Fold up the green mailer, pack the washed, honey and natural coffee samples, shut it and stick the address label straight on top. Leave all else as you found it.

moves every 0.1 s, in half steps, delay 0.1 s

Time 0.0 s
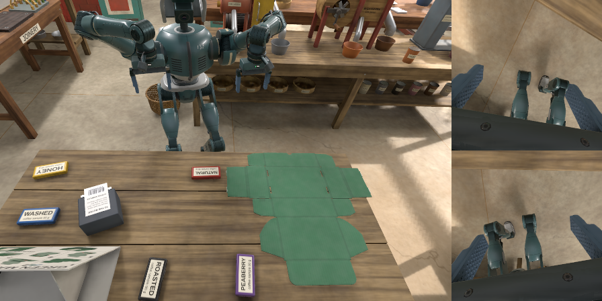C548 R436638456500600500404500473110e373597496 L533643470500600500404500473110e558602539

hold
R500494500 L500494500
R500480500e500482500 L500480500e500482500
R500464500e500464500 L500464500e500464500
R500452500e500454500 L500452500e500454500
R500450500e502454500 L500450500e498454500
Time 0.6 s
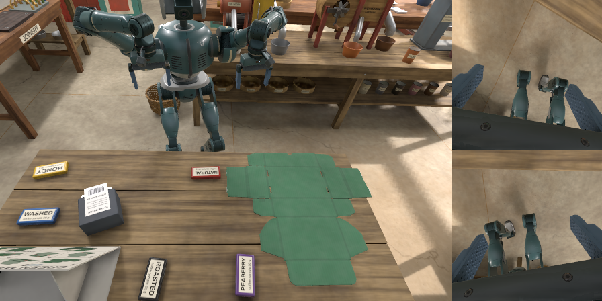C548 R436631456500600500404500473110e374591496 L533636470500600500404500472110e558596539

R500454500e500456500 L500454500e498456500
R500466500e498458500 L500466500e502460500
R500484500e498474498 L500484500e504474499
R500496500
hold
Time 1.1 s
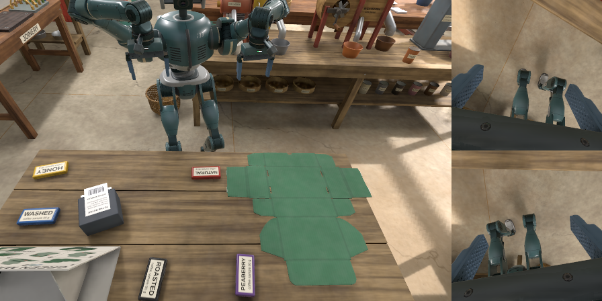C548 R436624456500600500404500473110e373583495 L533629470501600500404500473110e558587539

hold
hold
hold
B501501500
B502504499
B503507498
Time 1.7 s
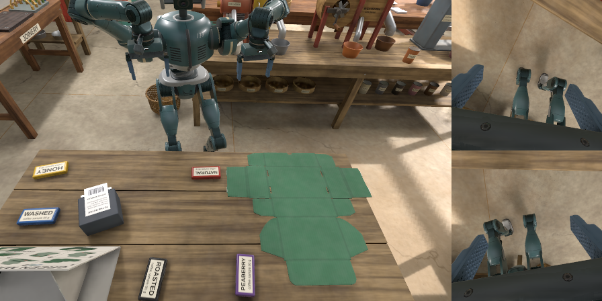C548 R436624456500600500404500473110e374583495 L534629469501600500404500473110e559588539

B504510497
B506512496
B507515495
B508518494
B510521494
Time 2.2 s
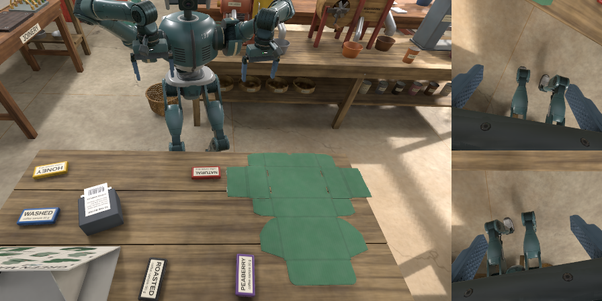C548 R442624455500600500403500475110e380583495 L540629467501600500403500474110e566588536

B511523493
B512525492
B513528492
B514530491
B515532490
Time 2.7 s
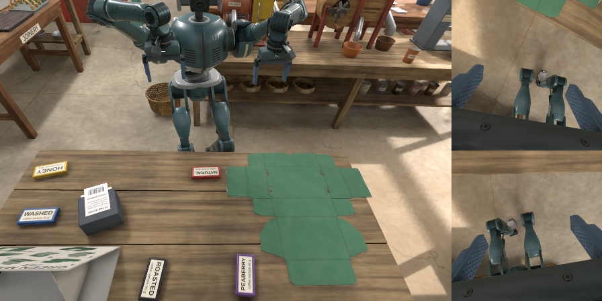C548 R454624452500600500403500477110e393583495 L552629462501600500403500477110e580588530

B516533490
B516535490
B517537489
B518538488
B519539488
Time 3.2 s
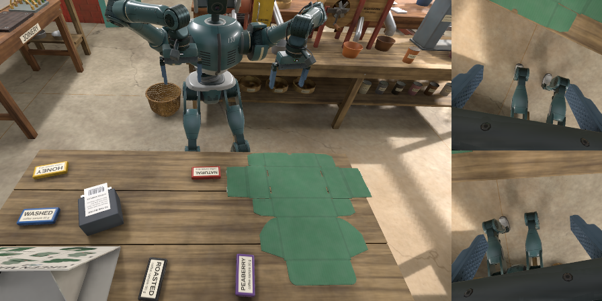C548 R469624449500600500402500481110e410583494 L567629454500600500402500481110e598588521

B519540488
B519540488
B519541487
B519541487
B520541488
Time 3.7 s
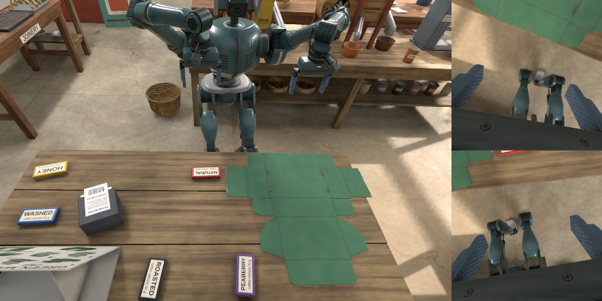C548 R486624444500600500401500486110e430583491 L585629445500600500401500485110e619588510

B520541488
B519540488
B519540488
B518539488
B518538488
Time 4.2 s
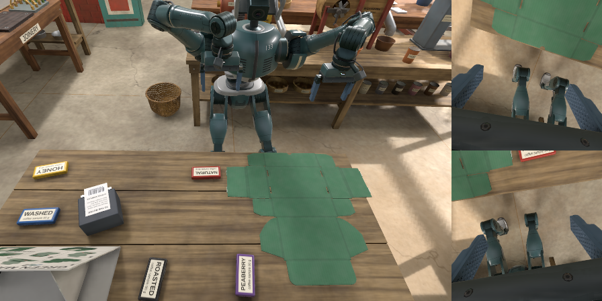C548 R504624438500600500400500490110e449583488 L602629435500600500401500490110e639588499

B517537489
B517535489
B516534490
B515532490
B514530491
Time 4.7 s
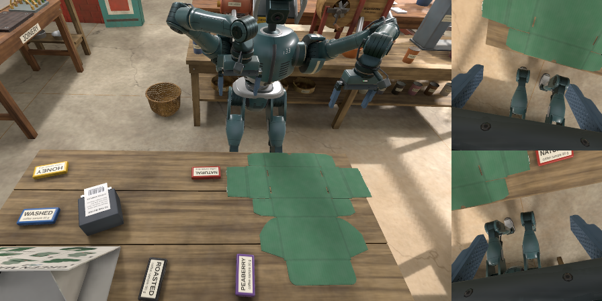C548 R518624432500600500400500494110e466583484 L616629425500600500400500493110e656588488

B513527491
B512525492
B511523493
B510521494
B508518495
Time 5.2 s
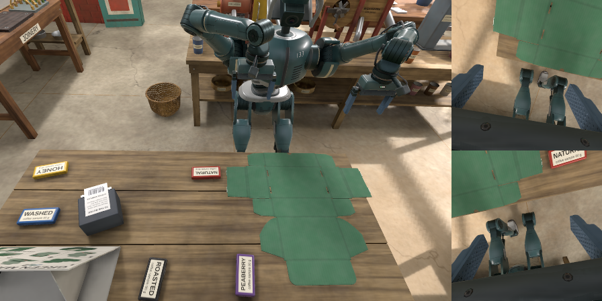C548 R529624428500600500400500497110e477583482 L626629418500600500400500496110e667588480

B507516495
B506513496
B505510497
B503507498
hold
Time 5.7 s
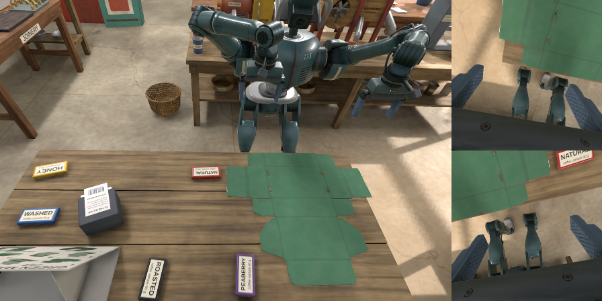C548 R534624426500600500400500498110e483583480 L631629414500600500400500498110e673588476

hold
hold
hold
hold
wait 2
R506502499500502498500
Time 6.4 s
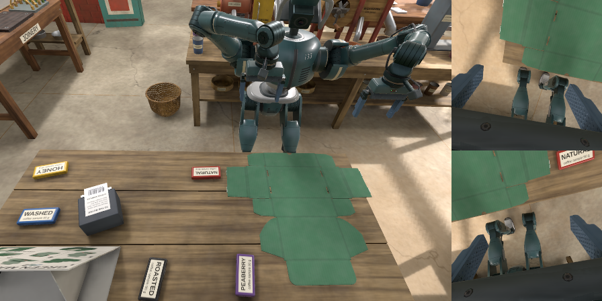C548 R534624426500600500400500498110e483583480 L631629415500600499400500498110e673588476

R512506500501506494500
R520510501500510490500
R529510501502514486500
R536512500503518483500
R543514501505524479500
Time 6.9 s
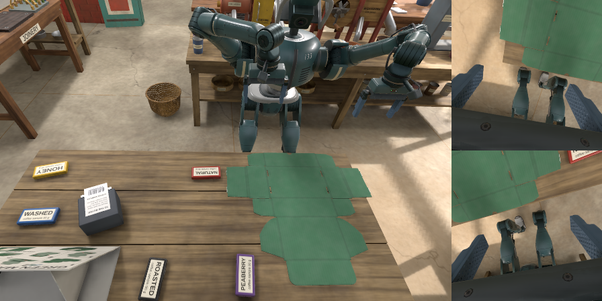C548 R540626426510599501401510509110e483584479 L631629415500600499400500498110e673588476

R549514504506528475500
R556514505509532472500
R562512506513536469500
R568508507516540465500
R571504510522544462500
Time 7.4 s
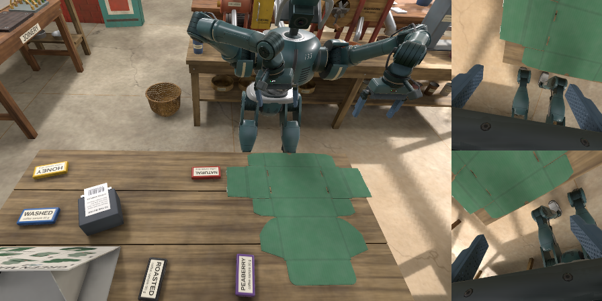C548 R555630427536593503414532540110e481588477 L631629415500600500400500498110e673588476

R573498510528548461500
R575492510536552459500
R577486509542554458500
R572480508550556457500
R568474505557558456500e486526490
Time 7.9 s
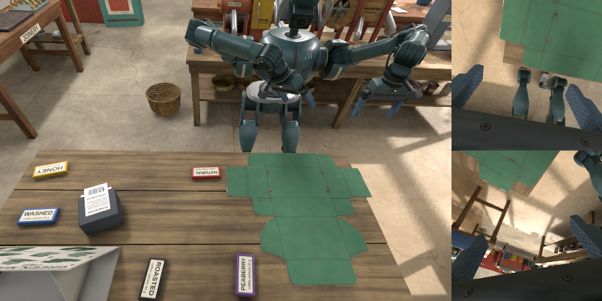C548 R574627430569572506457534584110e478592475 L631629415500600499400500498110e673588476

R563470499565560454500e486530488
R556466495572560455500e486530490
R549462490580560456500e486530490
R540462483586558455500e486530490
R528464475592556454500e486530492
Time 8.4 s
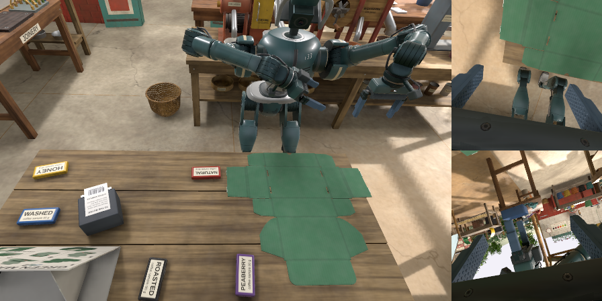C548 R588618428593536497512475596110e475600472 L631629415500600499400500498110e673587476

R519470468598554453500e487530494
R512476463599552453500e489528494
R503488459603550452500e488532492
R497502456607550451500
R492520455611550451500
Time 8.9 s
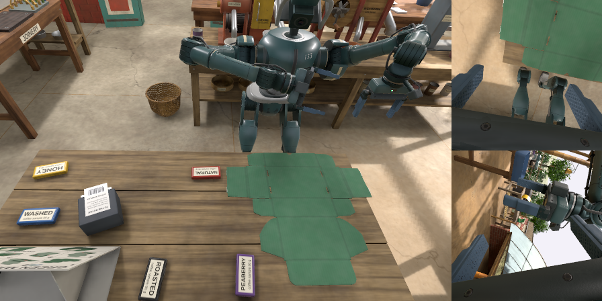C548 R591614418595508471516405525110e472607470 L631629415500600499400500498110e673588476

R491542457614552452500
R488568466614552454500e504528485
R484590476611554459500e504524485
R478602490608554465500
R472614503602556470500
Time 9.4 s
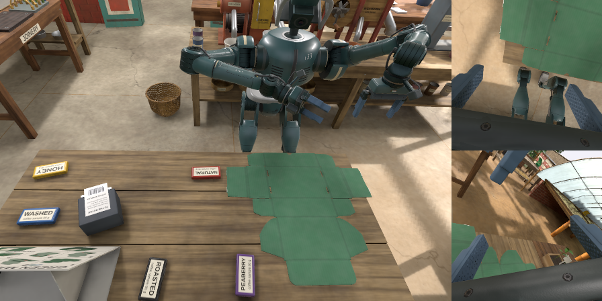C548 R587632410577521440468431435110e473614466 L631629415500600499400500498110e673588476

R467620518596556478500e508522486
R461622533588558483500
R455618546582558490500
R451610557574556496500
R448600566567554501500
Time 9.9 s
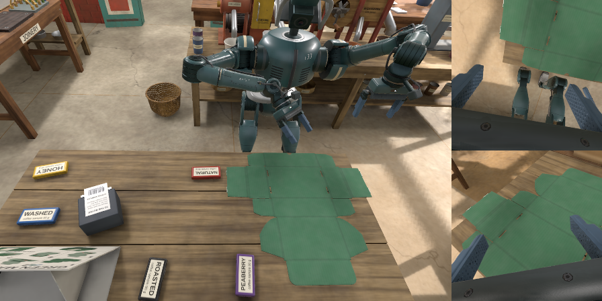C548 R576663420550561439425496434110e475621463 L631629415500600500400500498110e673588476

R447588572558552504500
R447576572550548510500
R447564570545544513500
R449554568539540514500e505516493
R454542563531534513500e503522493
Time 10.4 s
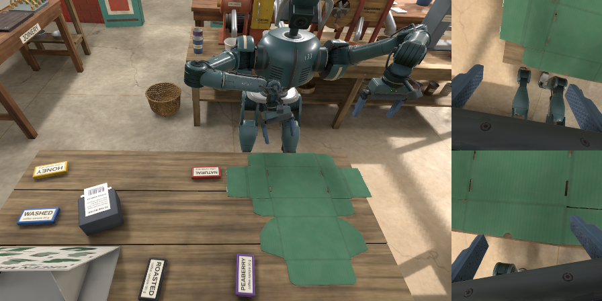C548 R562682439521588457404510474110e476625461 L631629415500600499400500498110e673588476

R457532556525530514500
R463524547521524515500
R468520540516520513500
R477514530512514510500
R483508521507510507500e498510498
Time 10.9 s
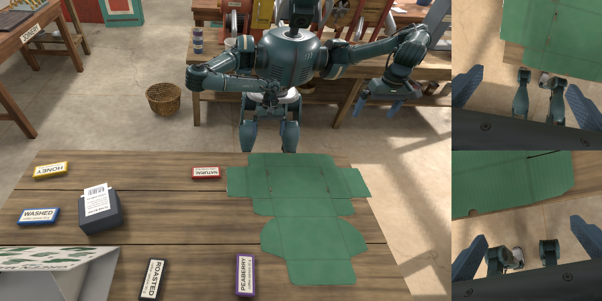C548 R553689450503596471400501496110e477627460 L631629415500600500400500498110e673587475

R490504512505506503500
hold
hold
hold
L491512495498500500496
L482528489
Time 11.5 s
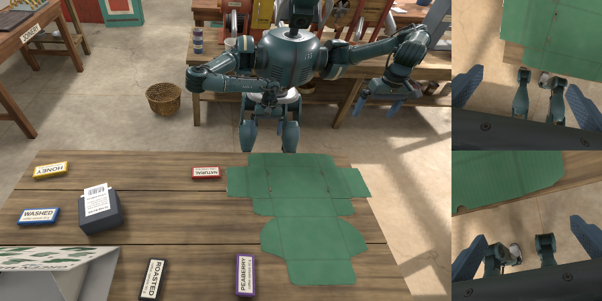C548 R552689452501596473400500498110e477628460 L631629414500600499400500498110e673588475

L466554479496500501500
L450576470494500499500
L441590463492500499500
L435598462492500501500e463524460
L435600462492500501500
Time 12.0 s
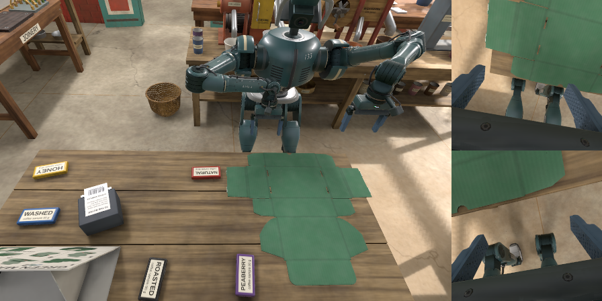C548 R552689452501596473400500498110e477628460 L620647407501600494400500498106e667593467

L434598460490500500500
L434598460490500500500
L436598460490500502500
L439594462490500502500
L443584465492500501500e442542469
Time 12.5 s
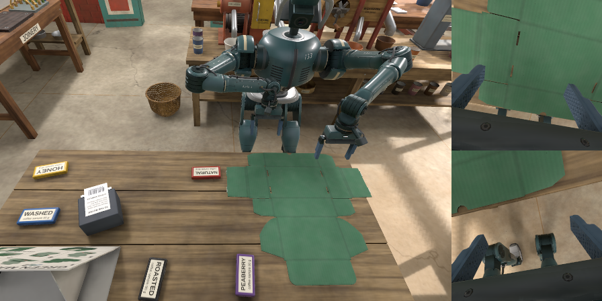C548 R552689452501596473400500498110e477628460 L603673397501599487400500498106e653604455

L457562475494500501500
L475538484496500501500
L490516491
L497506496498500500500
hold
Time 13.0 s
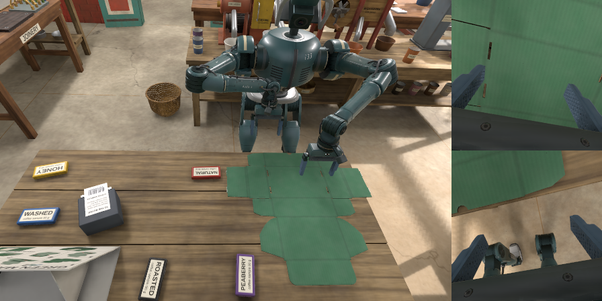C548 R552689452501596473400500498110e477628460 L595685392500599483400500498106e646610452

hold
hold
hold
R510512500496500501460 L502518500
R522528498492500499460 L506540499
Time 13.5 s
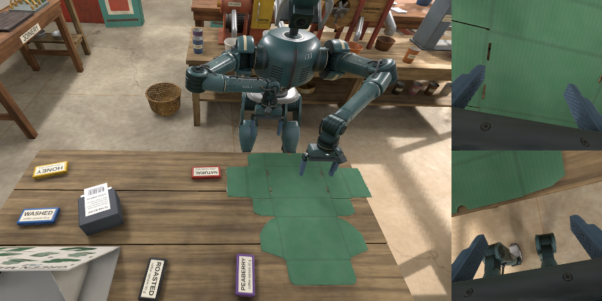C548 R553690452501596472400500498105e478628459 L595686392500598482400500498106e646610452

R542552497486500500460 L510570498
R556572497480502499466 L512586498
R554582497482500499500 L510582498
R538578496486500500500e559552478 L506560499
R517562495e535536490 L500540500
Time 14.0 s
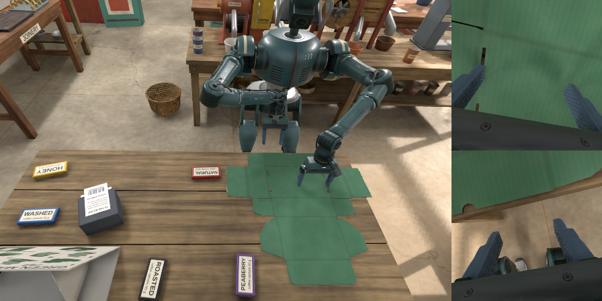C548 R564708451500591459400499499062e494641451 L597705392500599483400500498106e646620449

R506544497e512524498 L500528500
R501524496e500510500 L500524500
R502510498e500504500 L500524500
hold
hold
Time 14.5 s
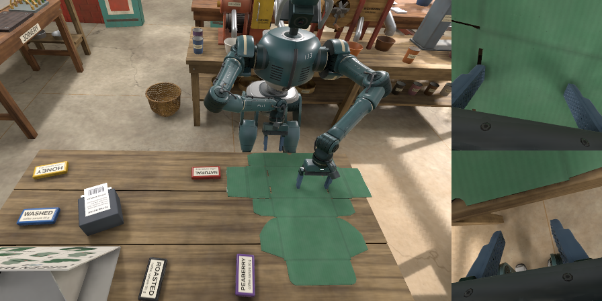C548 R565714451500590457400500499062e496644451 L597705392501598482400501498106e645621449

hold
hold
R499500496
R499502494
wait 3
R500500498 L501528506504502501500
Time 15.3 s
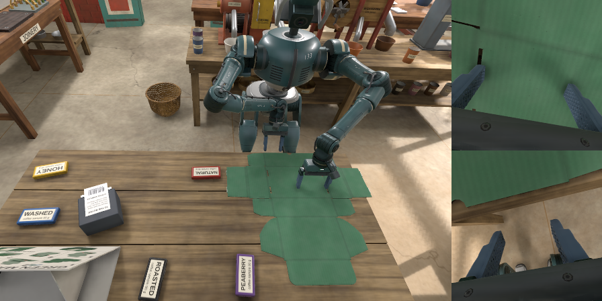C548 R565714450500590457400500499062e496644451 L597705392501598482400501498106e645621449

L501530516509502503500
L501532540518502501500
L501532563527502502500
L499532565527500502500e506510499
L499532551521500503500
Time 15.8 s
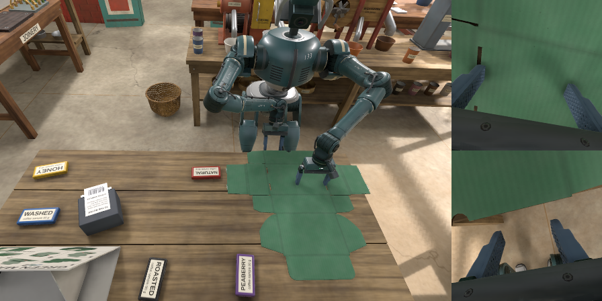C548 R565714450500591457400500499062e496644451 L597706398501600494400501498106e646621449

L499532533514500502500
L501532516
hold
hold
hold
R499500484
